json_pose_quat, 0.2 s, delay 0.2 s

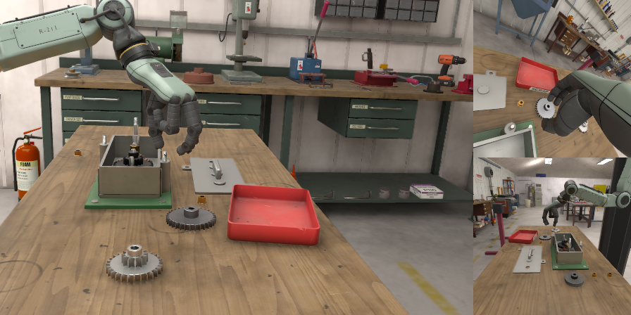R 244 -509 137, 0 -1 -100, -35 -94 1, 43, tips 19 25 148, 30 87 150, 8 87 149, -13 48 79. Base. Camera -639 -775 364, 95 15 -26, 17 -98 6
{"arm": {"position": [0.244, -0.509, 0.137], "rotation": [0.004, 0.985, -0.175, 0.001], "gripper": 0.043, "thumb": [0.019, 0.025, 0.148], "index": [0.030, 0.087, 0.150], "middle": [0.008, 0.087, 0.149], "ring": [-0.013, 0.048, 0.079]}, "base": [0.000, 0.000, 0.000]}

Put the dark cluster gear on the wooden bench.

{"arm": {"position": [0.316, -0.435, 0.138], "rotation": [0.000, 0.975, -0.223, 0.000], "index": [0.030, 0.086, 0.150]}}
